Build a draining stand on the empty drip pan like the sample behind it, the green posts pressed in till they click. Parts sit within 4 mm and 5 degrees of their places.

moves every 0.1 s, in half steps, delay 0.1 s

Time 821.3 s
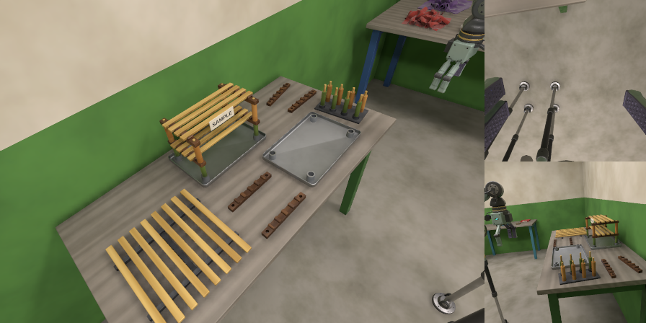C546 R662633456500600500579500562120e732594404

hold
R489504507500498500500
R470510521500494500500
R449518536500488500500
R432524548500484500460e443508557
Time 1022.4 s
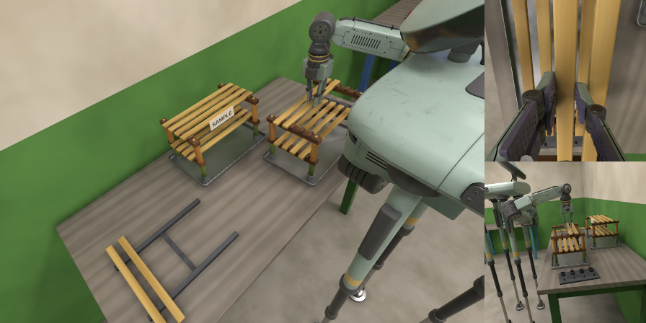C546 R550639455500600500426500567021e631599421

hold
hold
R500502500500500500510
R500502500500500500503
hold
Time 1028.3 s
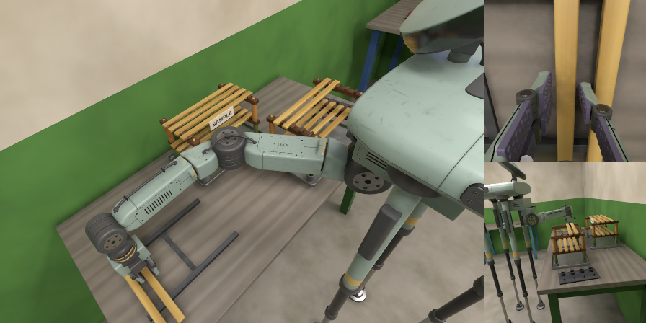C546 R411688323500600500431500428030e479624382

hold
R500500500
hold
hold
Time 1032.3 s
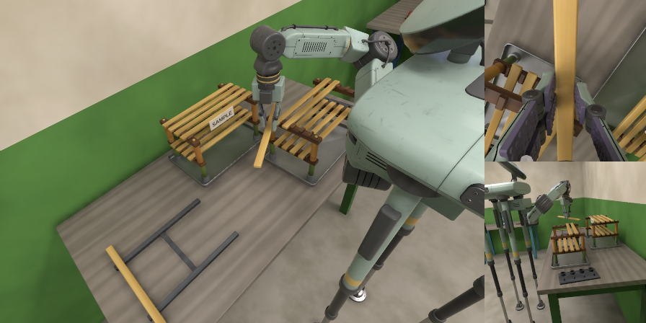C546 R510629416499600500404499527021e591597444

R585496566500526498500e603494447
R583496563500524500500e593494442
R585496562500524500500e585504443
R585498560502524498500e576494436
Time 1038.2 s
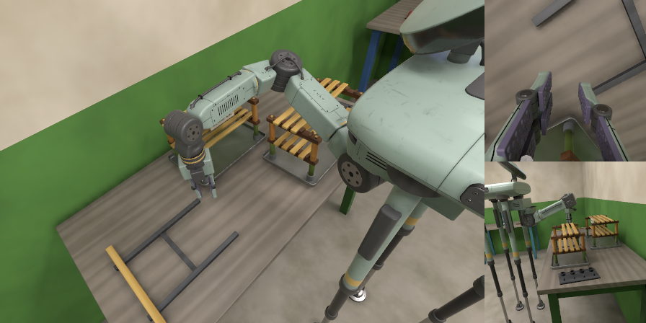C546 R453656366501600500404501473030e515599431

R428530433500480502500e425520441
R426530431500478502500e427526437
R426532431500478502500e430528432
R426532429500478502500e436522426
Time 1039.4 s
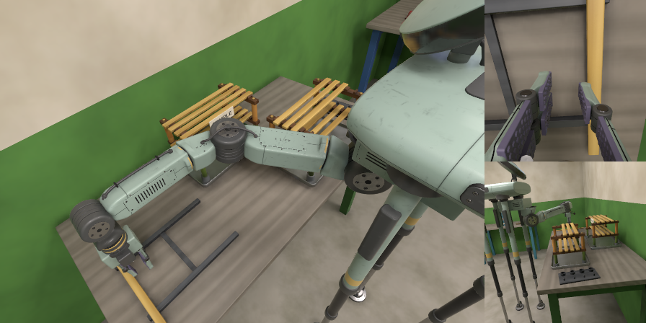C546 R408675319502600500428501431030e478617375

R465514467500490504500
R479506486
R490502497
hold
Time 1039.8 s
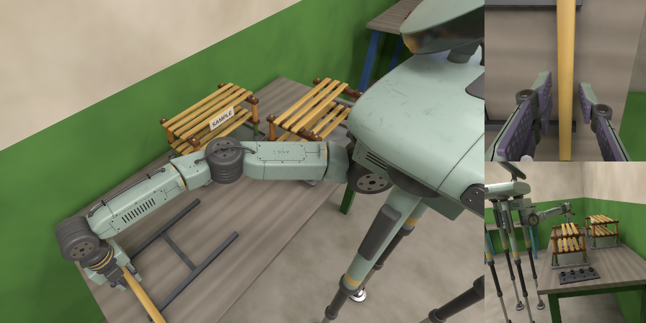C546 R403677314500600501431501428030e477619366

hold
R500518502
R500536502e499514506
R500544502e500512504
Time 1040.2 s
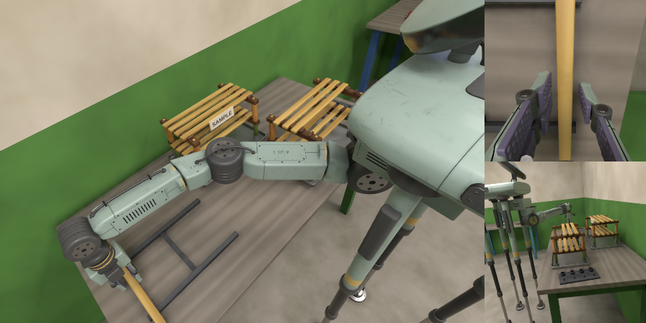C546 R403680315500600500431500428030e477620366

R500538500
R502528498
R500518500
hold
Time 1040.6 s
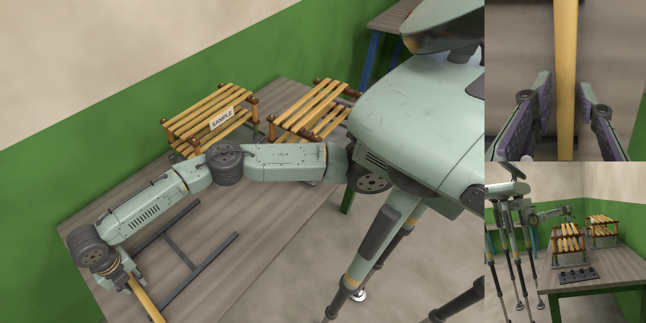C546 R403687315500600500431500428030e477623367

R500502500
R500500498498500500470
R500500500
hold
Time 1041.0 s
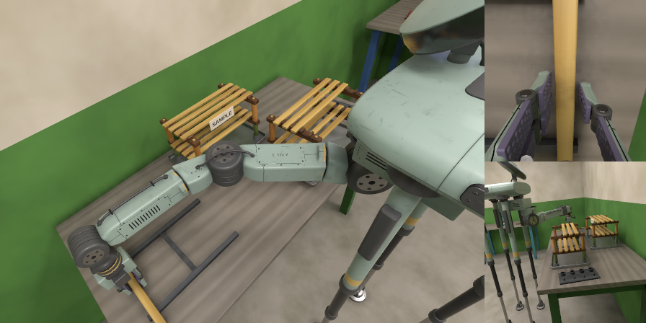C546 R403688315500600500431500428027e477623367

hold
hold
hold
hold
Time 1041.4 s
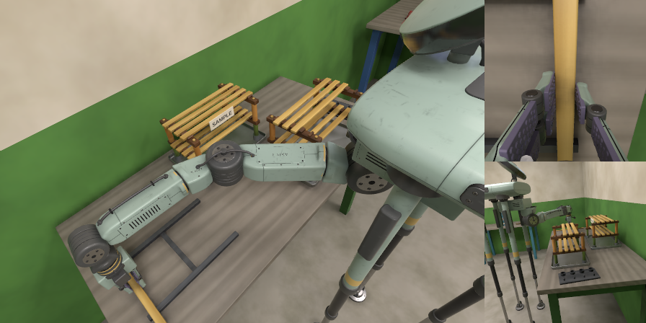C546 R403688315500600500431500428021e477623367

hold
hold
hold
R500476500
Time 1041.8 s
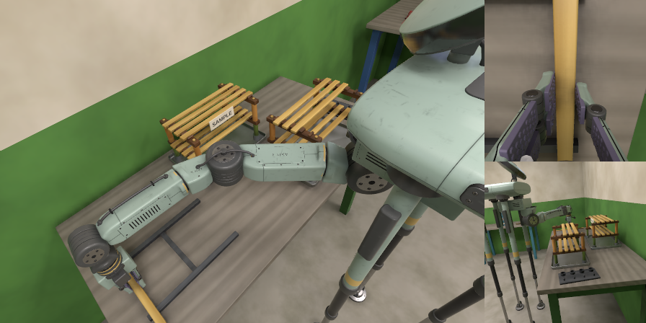C546 R403688315500600500431500428021e477623367

R504452502
R520434520500506500500
R539428540500512500500e512452571
R551430557500516498500e520450588
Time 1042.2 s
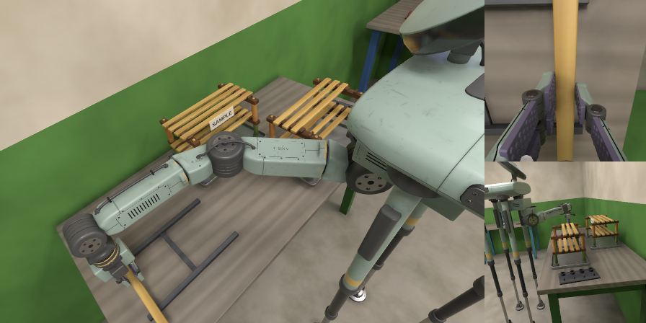C546 R406677317499600500429499430021e477619371

R561434566500518498500e528454595
R564436568500520498500e536454593
R568436568500520498500
R568438568500520496500
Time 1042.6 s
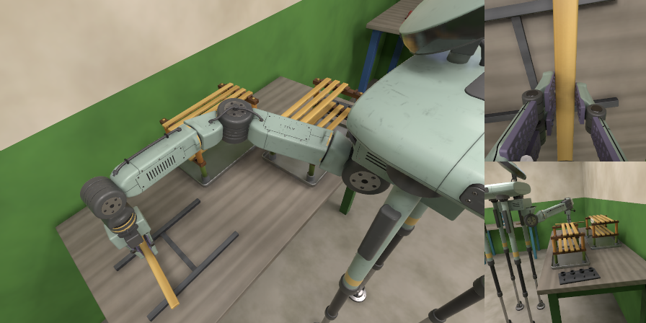C546 R419662331499600500420499441021e484608392

R566440568500520496500e550462577
R566440568500520498500e554458571
R567438566500520498500e558462567
R567440566500520498500e561464562
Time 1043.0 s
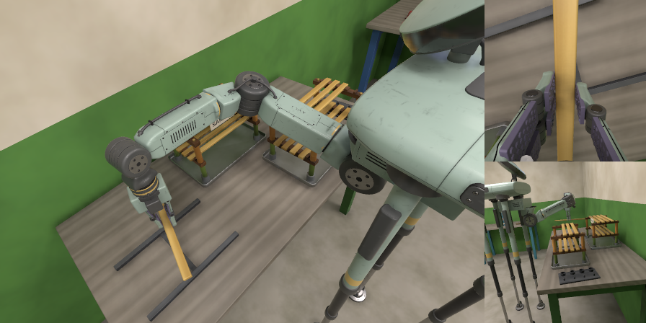C546 R435647347499600500411499455021e498598413

R570440570500522498500e569462560
R570446570500522498500e573468559
R574452573500522498500e577474557
R576462573500522498500e582480555
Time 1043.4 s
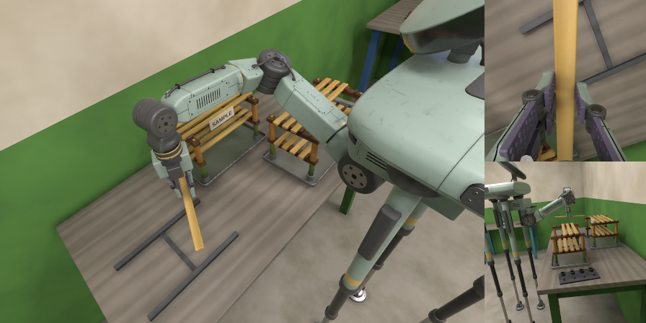C546 R451636363499600500405499470021e514590426

R580470575500524498500e590484554
R580478575500524498500e592490550
R580486575500524498500e596498549
R580492575498524496500e599504543
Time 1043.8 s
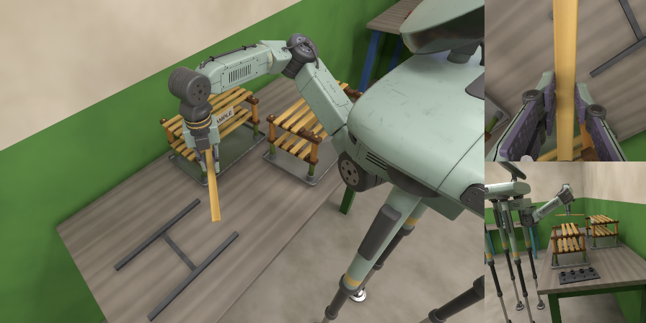C546 R466631377499600500401499485021e530588435

R582496575498524496500e605508539
R584496574500524498500e607514533
R584496574500524498500e608516525
R586498576500524498500e613520520
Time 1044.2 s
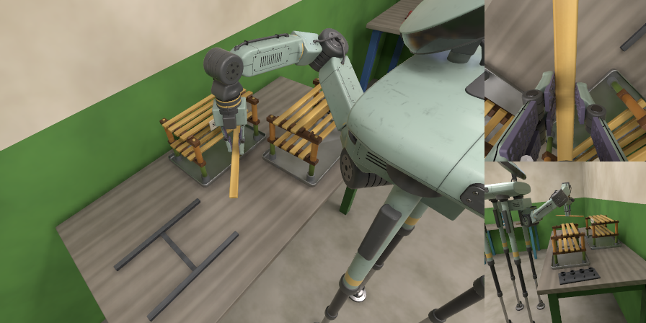C546 R484630393499600500400499503021e553590444

R584498572500524498500e609524512
R586498572500524498500e612526504
R588496572500524498500e615524494
R588496570500524498500e625500473
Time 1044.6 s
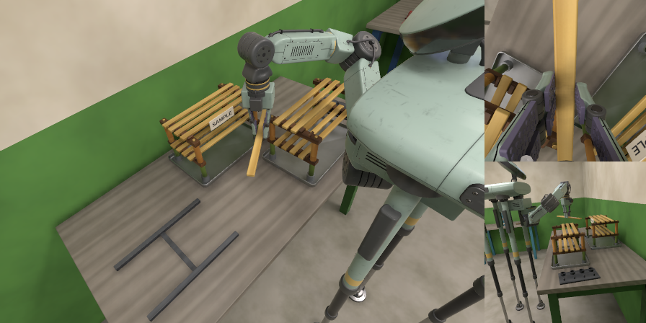C546 R503629409500600500402500521021e578596447

R588498568500524498500e624496461
R590496568500526500500e623492446
R591496564500524500500e609504447
R593496560500524498500e602500439
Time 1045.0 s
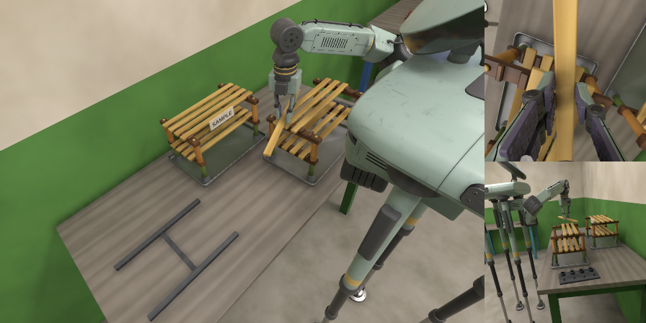C546 R525628426499600499409500541021e611597436

R593498558500524498500e592496432
R597498557502524498500e589492421
R598496551502524500500e579494419
R593496542500522500500e565500427
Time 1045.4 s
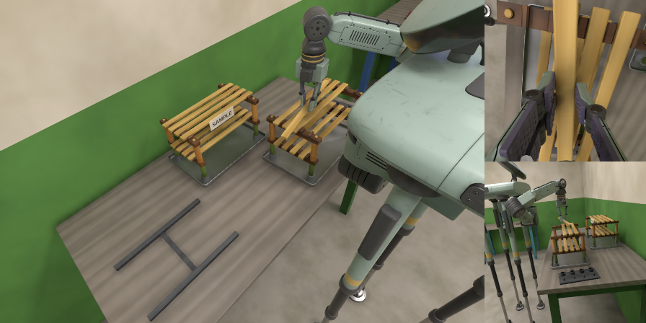C546 R544628437500600500416500555021e626596424

R587498534500520498500e553488424
R571500520500516498500e540488435
R553498511500512498500e528498456
R528498504
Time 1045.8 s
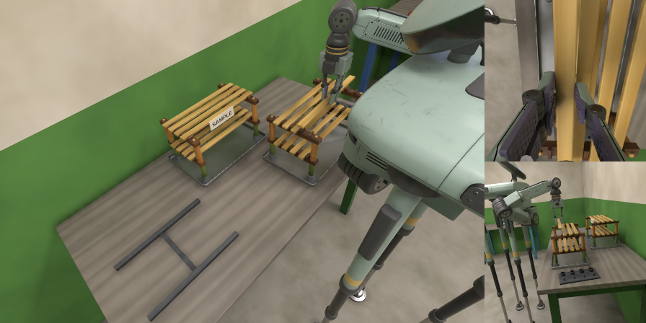C546 R562628443500600500425500567021e640595406

hold
R500500500
hold
hold
hold
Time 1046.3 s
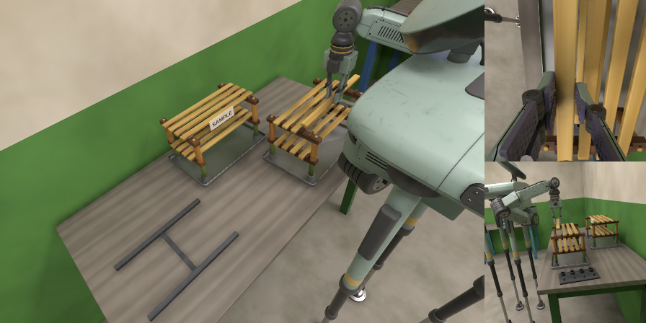C546 R563628443500600500426501567021e640595405

hold
R500520500
R500540500502502502500
R500540500
R500532500e506512497
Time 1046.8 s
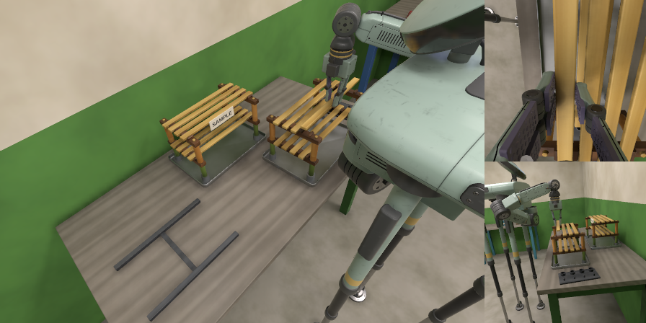C546 R563633443500600500426500568021e642600406

R500522500
R500518500
R500514500
R500510500
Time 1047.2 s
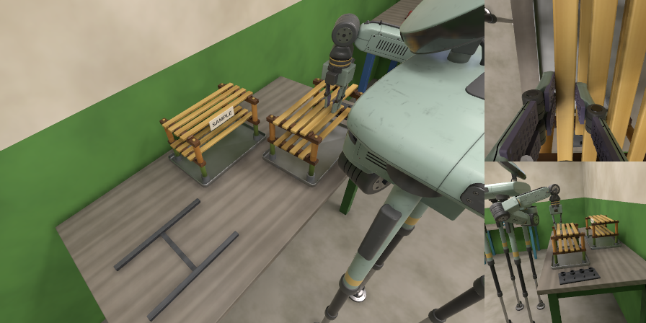C546 R563638443499600500426499567021e642601405

hold
R500502500
hold
hold
R500502500500500500510
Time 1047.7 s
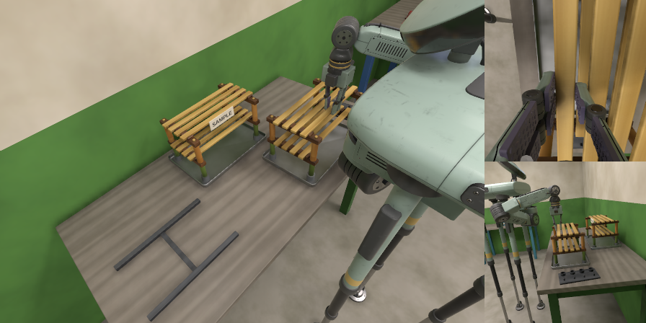C546 R563639443499600500426499567021e642602405

R500502500500500500503
hold
hold
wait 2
R500482500
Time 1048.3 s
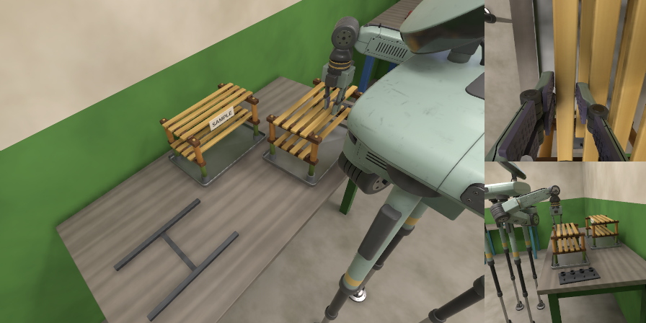C546 R563639443499600500426499567024e643602405

R500462500500500498540
R498444500500500498540e488466499
R500432500498500500540e486462497
R500428500498500500540e486464497
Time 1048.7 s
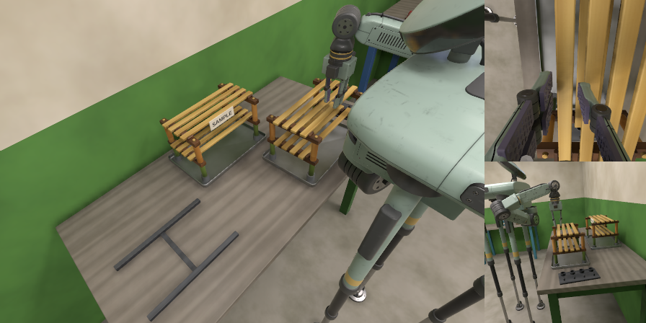C546 R563628443500600500426500567036e640596405

R500434500500500500540e486468499
R500446500500500500536
R500458500e489494513
R500480500
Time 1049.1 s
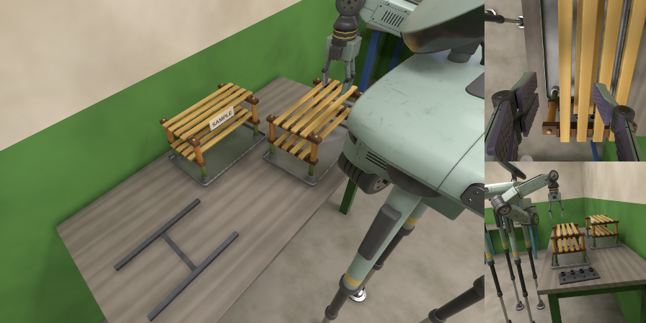C546 R563616443500600500426500567067e638591405

hold
R500500500
hold
hold
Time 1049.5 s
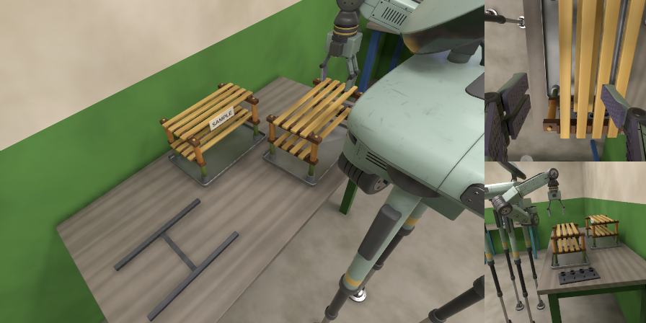C546 R563615443500600500426500567080e637591407

hold
hold
hold
hold
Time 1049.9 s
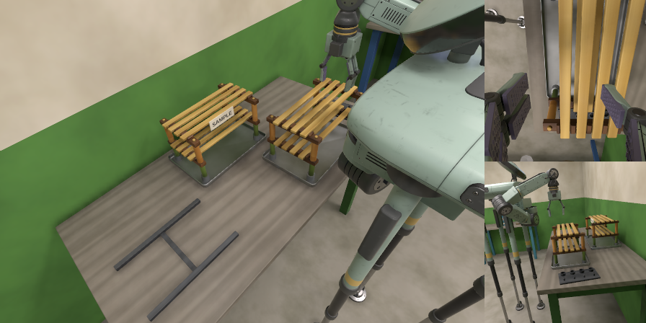C546 R563615443500600500426500567080e637591407

hold
hold
hold
hold
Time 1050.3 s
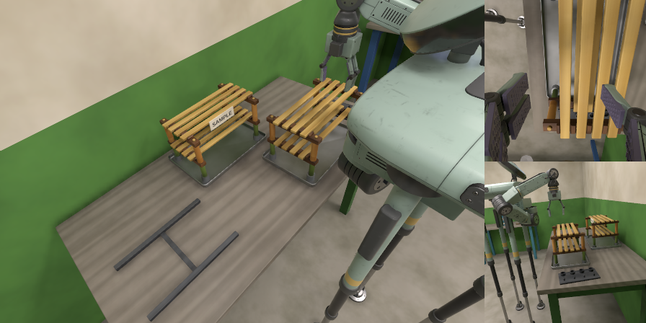C546 R563615443500600500426500567080e637591407

done
